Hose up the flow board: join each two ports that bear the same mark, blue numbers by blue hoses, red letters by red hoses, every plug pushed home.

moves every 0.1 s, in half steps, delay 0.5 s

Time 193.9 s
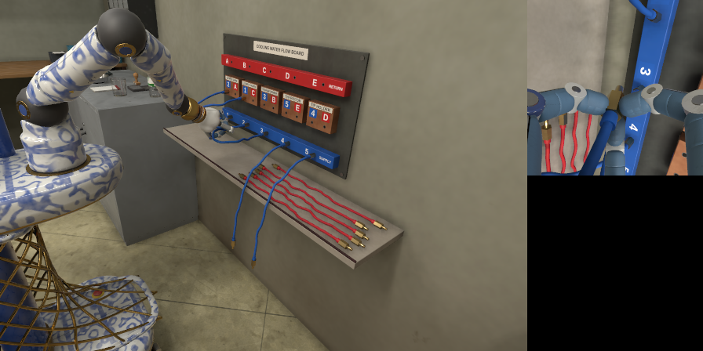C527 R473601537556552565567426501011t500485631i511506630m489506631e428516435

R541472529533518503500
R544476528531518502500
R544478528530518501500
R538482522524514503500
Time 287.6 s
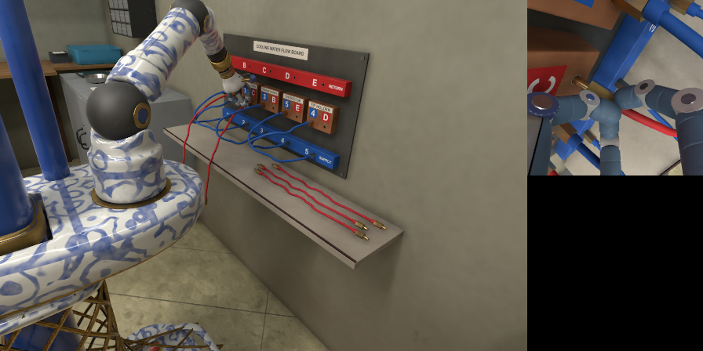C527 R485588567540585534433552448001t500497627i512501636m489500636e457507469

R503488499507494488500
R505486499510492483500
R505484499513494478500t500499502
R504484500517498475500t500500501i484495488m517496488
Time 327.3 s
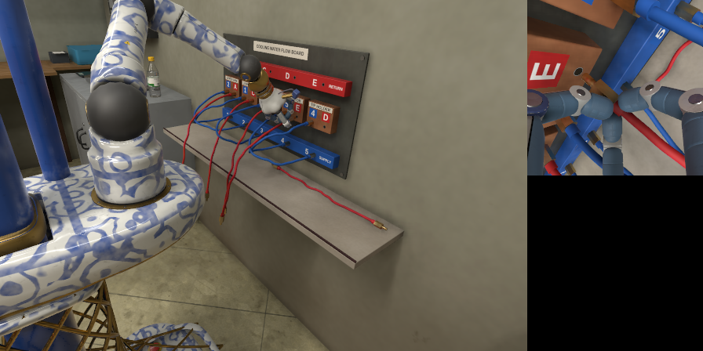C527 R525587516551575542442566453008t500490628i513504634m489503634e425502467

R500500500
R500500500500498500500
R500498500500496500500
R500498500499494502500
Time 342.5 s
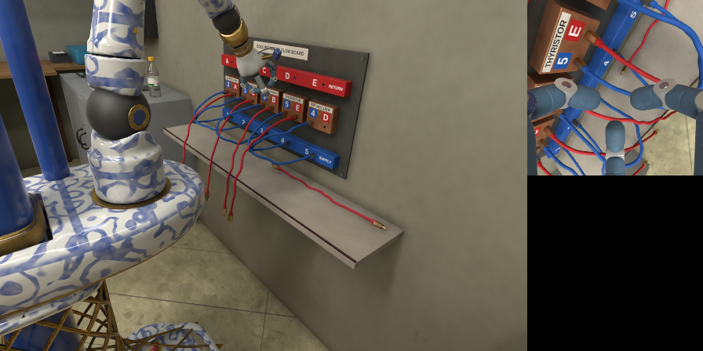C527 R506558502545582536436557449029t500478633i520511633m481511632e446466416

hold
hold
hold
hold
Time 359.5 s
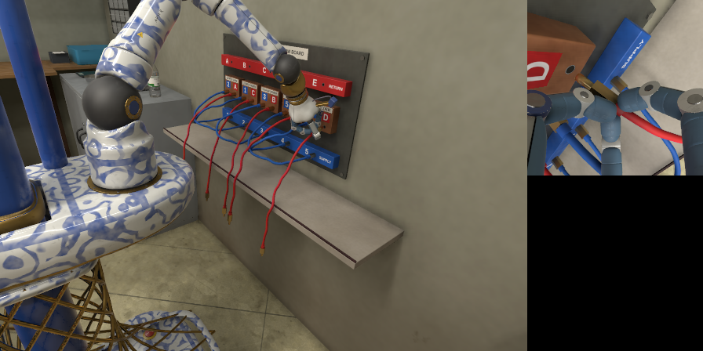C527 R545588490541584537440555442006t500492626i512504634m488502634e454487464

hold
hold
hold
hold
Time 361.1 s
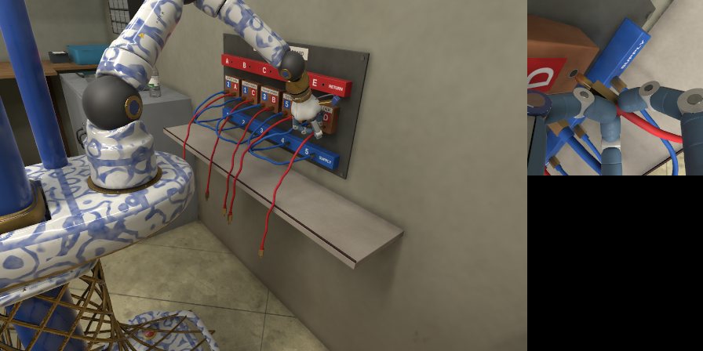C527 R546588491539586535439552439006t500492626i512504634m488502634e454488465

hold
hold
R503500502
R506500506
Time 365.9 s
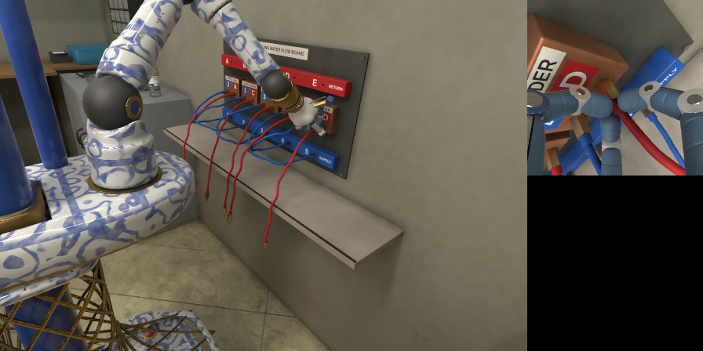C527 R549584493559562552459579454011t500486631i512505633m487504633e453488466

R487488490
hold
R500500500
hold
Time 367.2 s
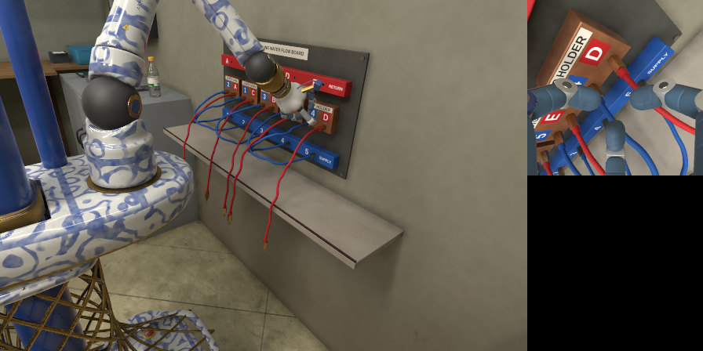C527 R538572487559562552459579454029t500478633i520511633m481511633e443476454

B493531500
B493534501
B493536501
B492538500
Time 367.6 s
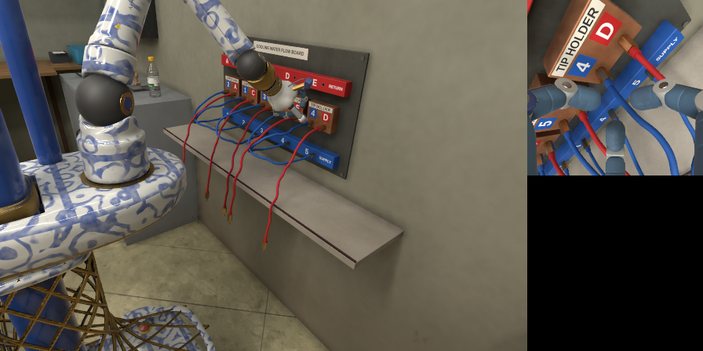C527 R531572493559562552459579454029t500478633i520511633m481511633e436476459

B491541500
B491543500
B491545500
B490546500
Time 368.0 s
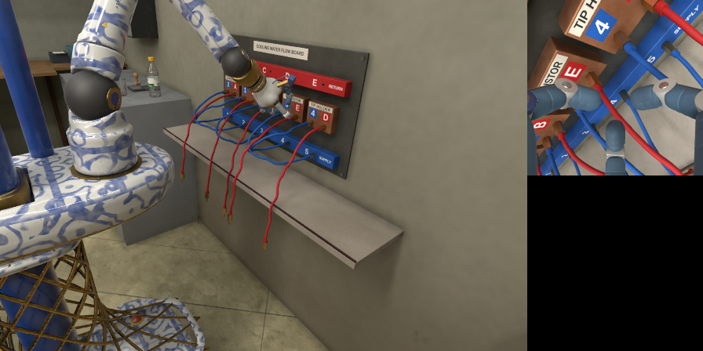C527 R521572501559562552459579454029t500478633i520511633m481511633e427476466

B490547501
B490547501
B490548500
B490548500
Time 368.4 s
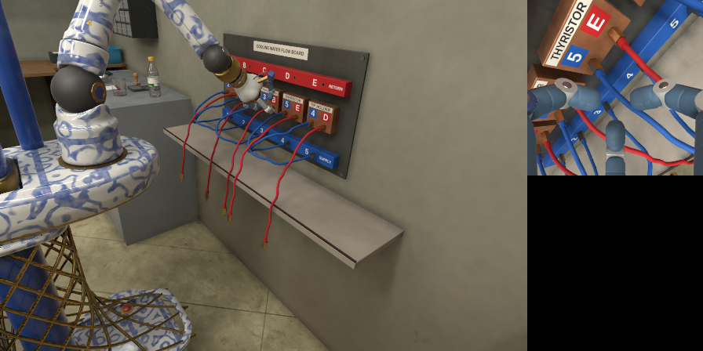C527 R507572513559562552459579454029t500478633i520511633m481511633e413476478

B490548500
B490548500
B490547500
B490546501
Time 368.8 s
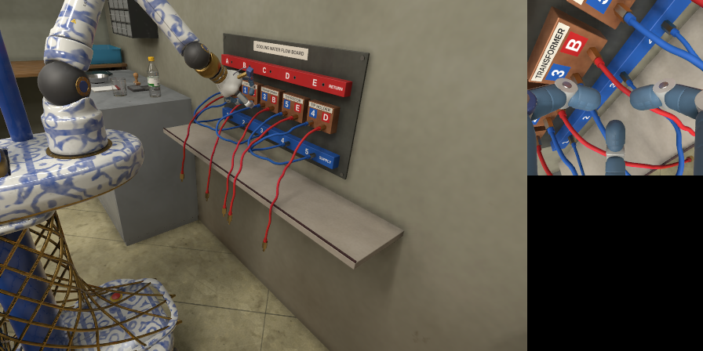C527 R488572529559562552459579454029t500478633i520511633m481511633e393476495

B491545501
B491543500
B491541500
B492539500
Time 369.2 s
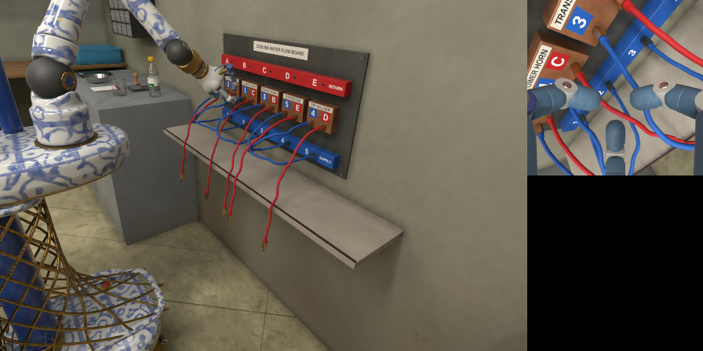C527 R474572541559562552459579454029t500478633i520511633m481511633e380476506

B493536500
B493533500
B493531501
B494528501
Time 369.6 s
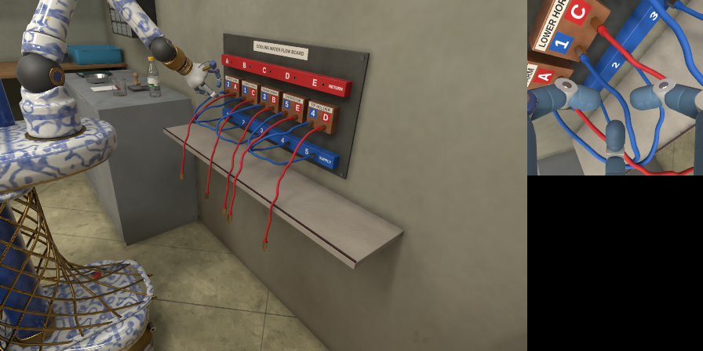C527 R457572555559562552459579453029t500478633i520511633m481511633e361476521

B495524500
B496520500
B497517500
B497514500
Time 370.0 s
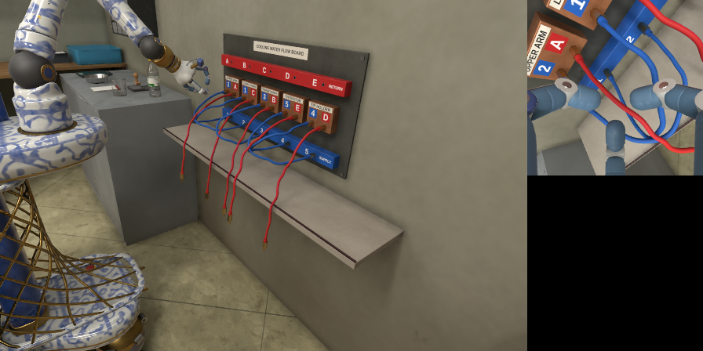C527 R446572564559562552459579453029t500478633i520511633m481511633e352476529

B498510500
B499506500
hold
hold
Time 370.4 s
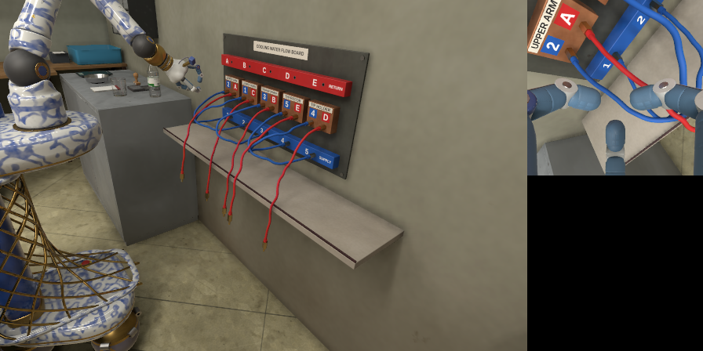C527 R438572571559562552459579453029t500478633i520511633m481511633e343476536

hold
R497500498501506503500t500496500i503502500m497502500
R492502498501512505500
R487502495502520508500
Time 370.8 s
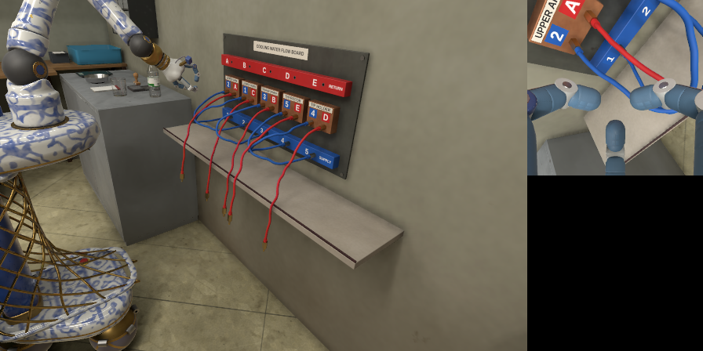C527 R435572574559562552459579453029t500478633i520511633m481511633e340476540

R483504493503526511500
R482506492504530514500
R482506492504532514500
R480508491504532514500
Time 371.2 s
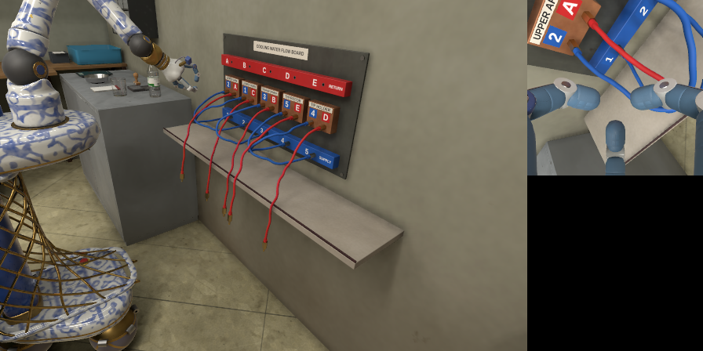C527 R435572573560562550457578455032t500476633i521512633m480512633e339475539

R479508492504532514500
R482508492504534514500
R480510491504534514500
R479512492505532515500
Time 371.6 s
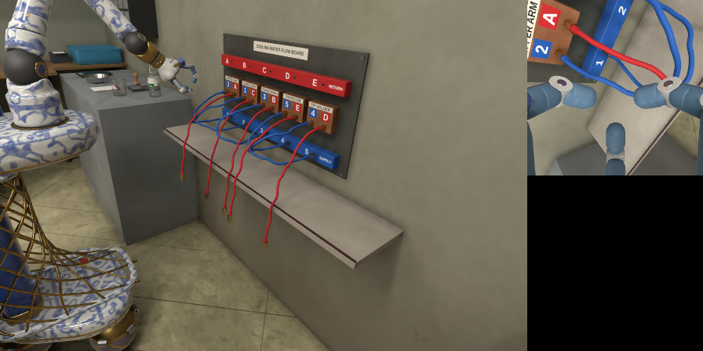C527 R431573571564567538440574469036t500474633i522513633m478513633e334473537

R481512493505532515500
R483514493504534514500
R482516492504534514500
R482518492506534513500
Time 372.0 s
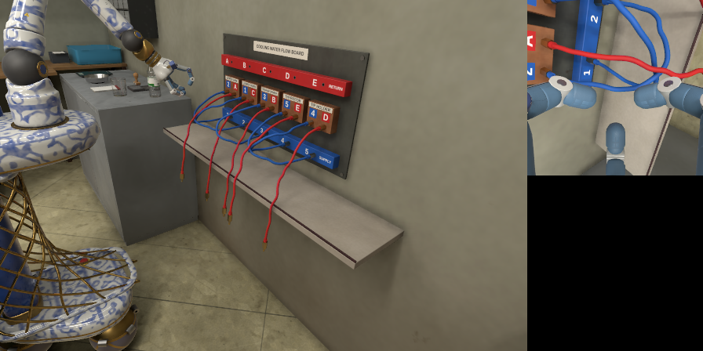C527 R426575569564573523428568488036t500474633i523513633m478513633e330473537

R482520492506534513500
R483522493505532512500
R483524493506532510500
R483530493508534510500
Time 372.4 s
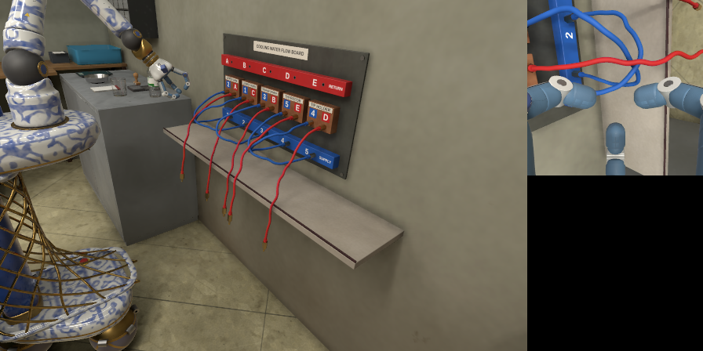C527 R423578567561578512421561508036t500474633i523513633m478513633e329473537

R485536494508534510500
R487544495509534508500
R487554495511534504500
R489570496512532500500
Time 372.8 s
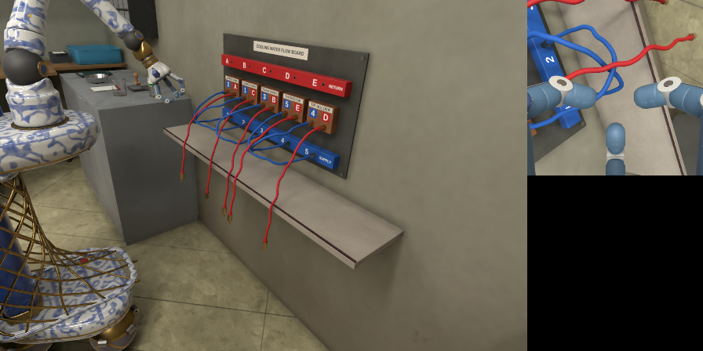C527 R419583565556583500421553530036t500474633i523513633m478513633e329474540

R492586498512532495500
R496596500513532494500
R495600501514530492500
R493602500515530490500
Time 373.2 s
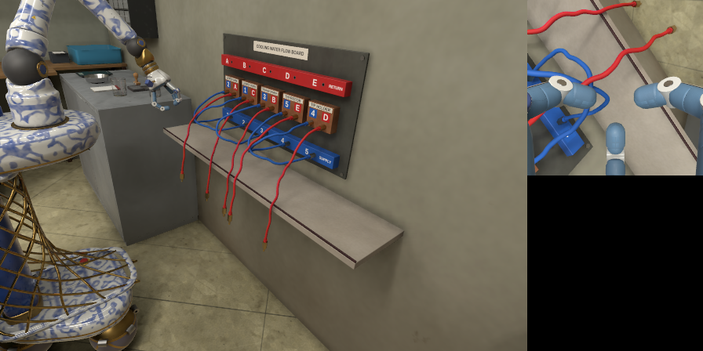C527 R415592563550586492429546554036t500474633i523513633m478513633e331478546

R493602500515532490500
R495600501514532492500
R496600500516530493500
R496596500514528492500
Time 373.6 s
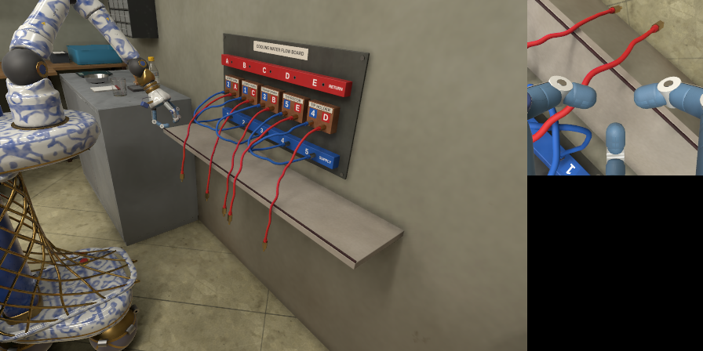C527 R413612562550586488447542574036t500474633i522513633m478513633e332491561

R495586501514526492500
R495566501510520494500
R497542501506512497500
R497520501504506498500
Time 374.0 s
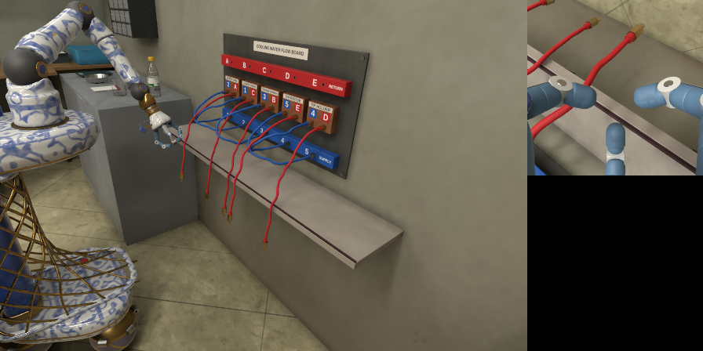C527 R412637562553583484473535590036t500474633i522513633m478513633e333517577

hold
hold
hold
hold
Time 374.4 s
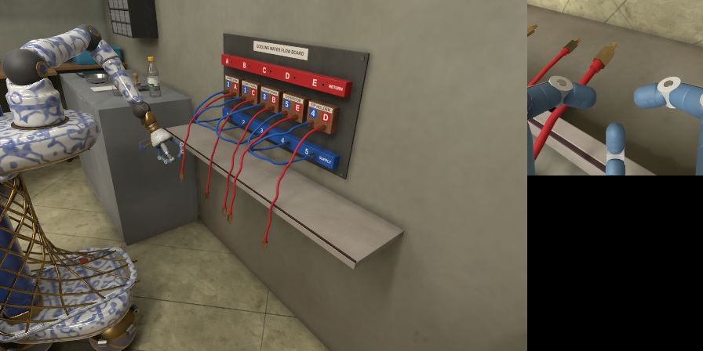C527 R411653562554582481489529595036t500474633i522513633m478513633e332533581

hold
hold
hold
hold
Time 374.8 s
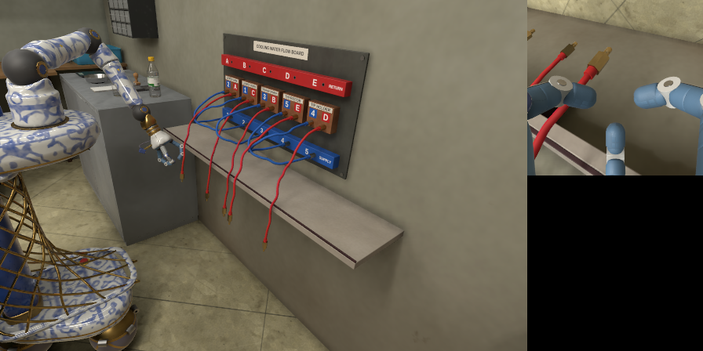C527 R411653562554582481490528595036t500474633i522513633m478513633e332534582

R504508493498500503500
R511518485496500507500
R520530474492500509500
R524538468488500512500
R525538469491500511500
R529530475496500507500
R525520482
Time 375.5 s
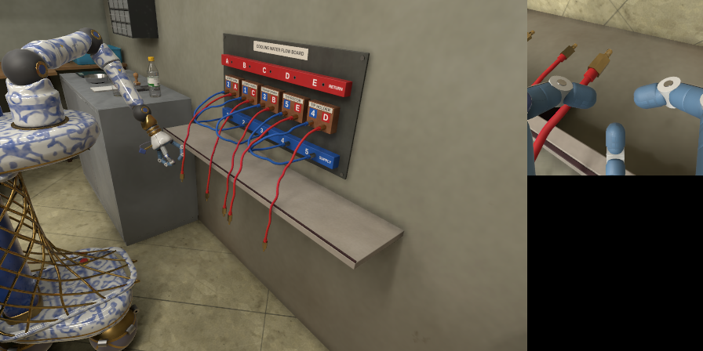C527 R411654561553582480490529595036t500474633i522513633m478513633e333534582

R520512489
R511506493
hold
R500498500
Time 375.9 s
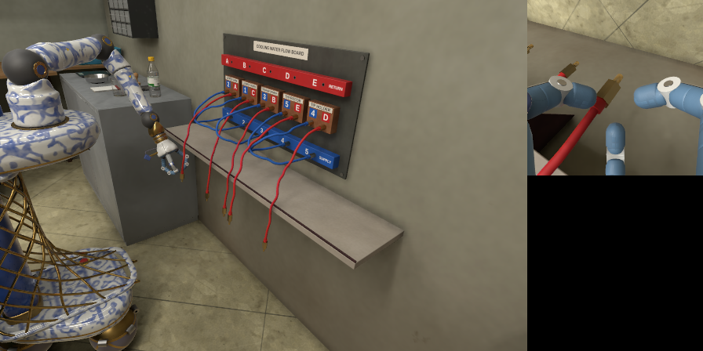C527 R417663554546585475487535593036t500474633i522513633m478513633e346540580

hold
Rt500504500i497498500m503498500
Rt500507500i495497500m505497500
R499500502500502500500t500506500
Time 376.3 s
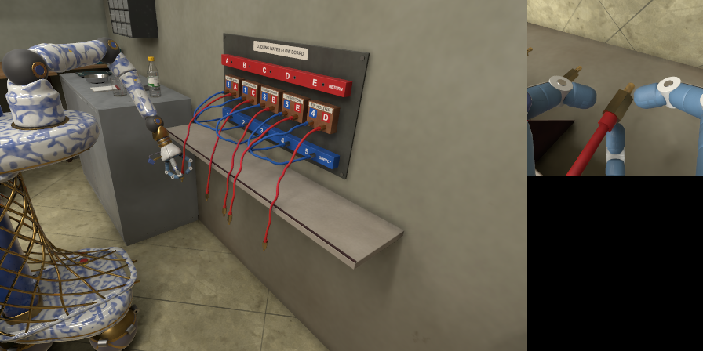C527 R420665552546585475487535593036t500474633i522513633m478513633e350542579

Rt500504500i495497500m505497500
Rt500503500i495497500m505497500
Rt500503500i495497500m505497500
Rt500503500i495497500m505497500
Rt500504500i495497500m505497500
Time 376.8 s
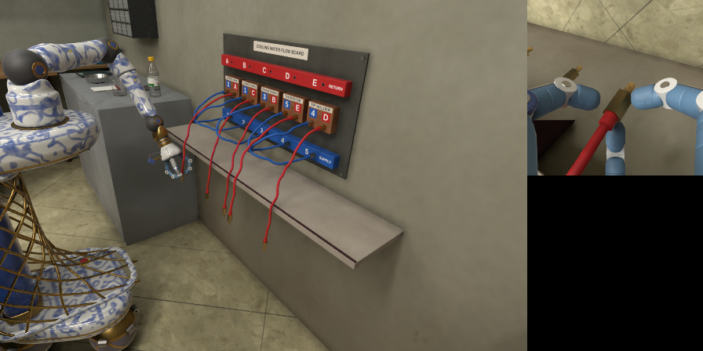C527 R420665552546585475487535593028t500479633i519511633m481511633e350542579

Rt500502498i496497497m504497497
Rt500507494i489494491m511493490
Rt500512490i484491484m518490483
Rt500513491i483491485m518490483
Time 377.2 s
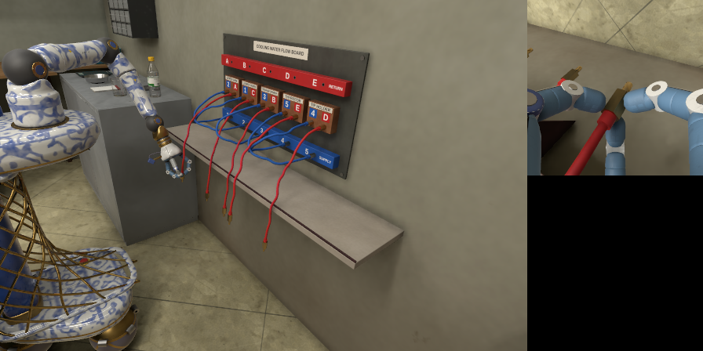C527 R420665552546585474488535593017t500483633i514508633m486508633e349542579

R500494500503502499500i485491487m517490485
R495486501507504500500t500511493i486491489m517490486
R490474501515508502500
R487458502523514504500
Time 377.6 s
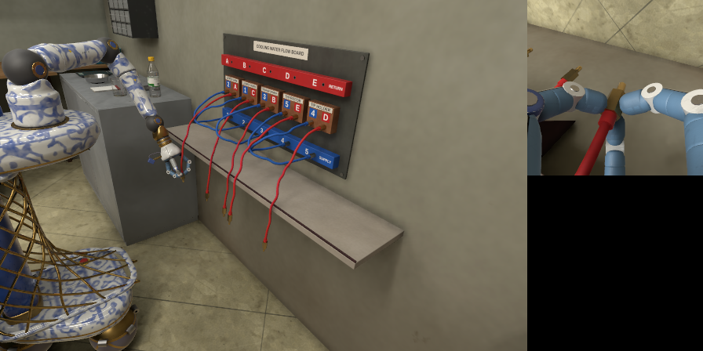C527 R420665552546585474488535593012t500484631i511506632m488507632e349542579

R486440504527518505500
R487428506530520504500
R490420506532520505500e552384424
R491414507532520505500e548386410
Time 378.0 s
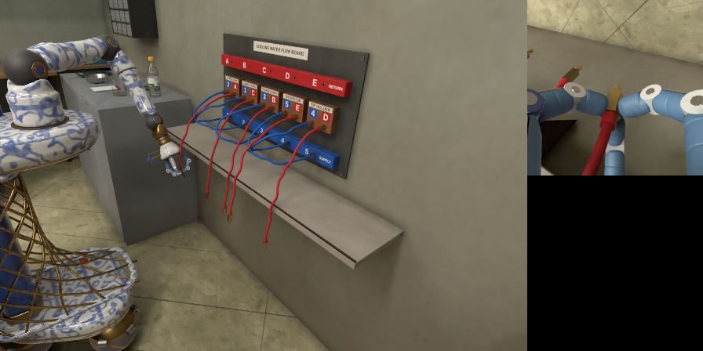C527 R419662553545587478491529595011t500485631i510506630m488507631e352536577

R493410508532520505500e533392404
R491410507532520505500e521402401
R493412508532520505500
R493412508533520508500
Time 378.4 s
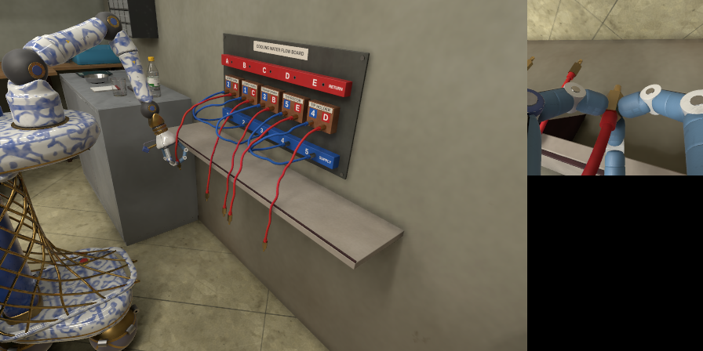C527 R416649555541591490503510599011t500485631i510506630m488507631e359520570

R493414508533520508500
R497416510532520505500t500512492i487491490
R502422513532518505500
R508428514532518505500
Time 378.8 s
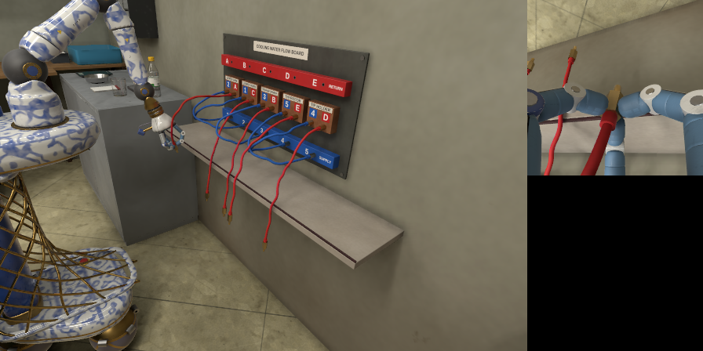C527 R414630557538592506518486597011t500485631i510506630m488507631e366496550

R514434515532520505500
R517440519532520505500
R522444522533518503500
R526448522535518504500
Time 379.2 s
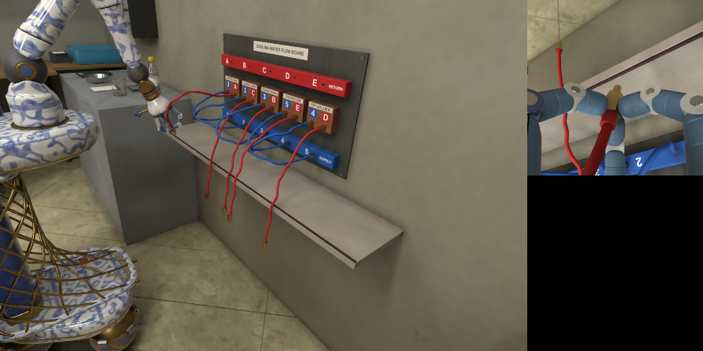C527 R413609560537590525535462586011t500485631i510506631m488507631e364478523

R531452523535520504500
R532456524533520503500
R533456526533518503500m517489485
R534456525532518505500
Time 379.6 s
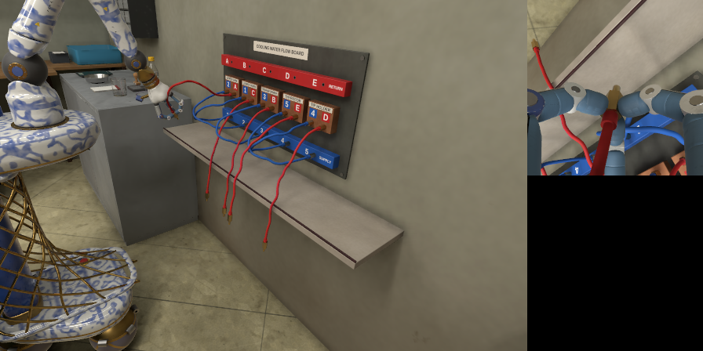C527 R417595564539583539548445569011t500485631i510506631m488507631e364474507

R534458525532520505500
R533458526533520503500
R531460525533518503500
R531458525533518503500
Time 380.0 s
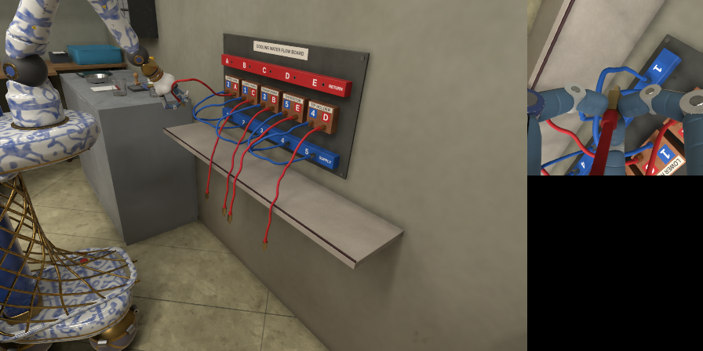C527 R423586569543575551557434548011t500485631i510506631m488507631e366475498

R533458526533520503500
R533460526533520503500
R535462527533520503500
R535464527531518502500e535534484
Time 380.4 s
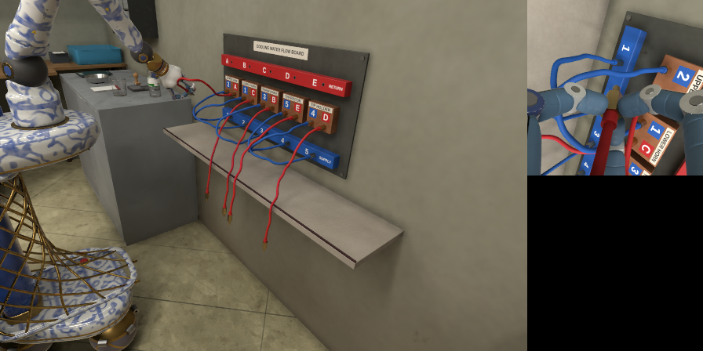C527 R431575576550561562566427519011t500485631i510506631m488506631e371479487

R539464528531518502500
R542466527533520503500
R543470530533520503500
R544472528531520502500
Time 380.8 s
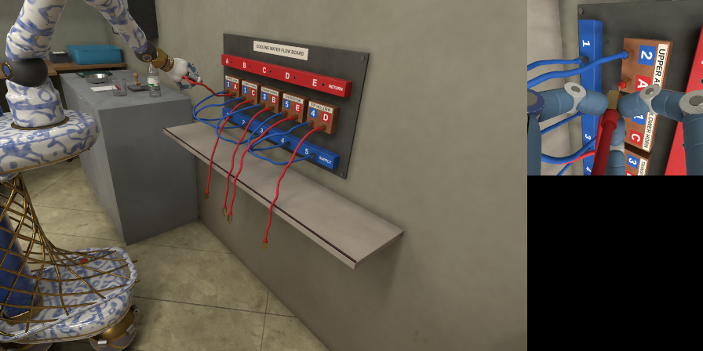C527 R439565582558547567569428490011t500485631i510506631m488506631e376484483

R544474528531518502500
R544478528528518503500
R540482523524516503500i488490490
R528488516518510501500
